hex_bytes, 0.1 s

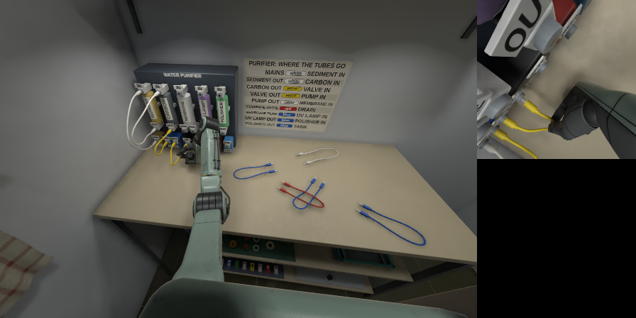R -294 564 633, -94 34 7, 33 94 -4, 0, tips 20 46 150, 22 64 151, 8 54 76, -14 52 68. Base. Head -84 43. Camera 626, 0 68 73, 100 0 0

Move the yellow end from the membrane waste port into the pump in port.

80A7FA808800800800FEA800800800800800800800800800800800800800800800800800
